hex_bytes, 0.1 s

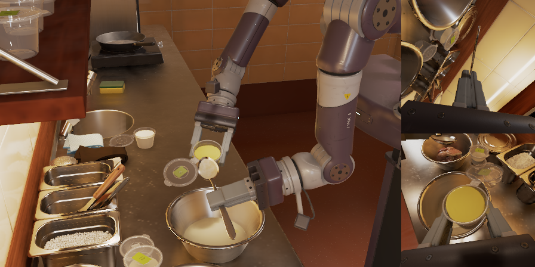R 14 497 855, -23 67 -71, -97 -12 20, 56. L 24 472 655, -95 27 -16, -17 -88 -43, 1. Camera 676, 0 46 89, 100 0 0

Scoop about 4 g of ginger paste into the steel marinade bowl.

8008008008008008007B87E97BC804756746904FFF
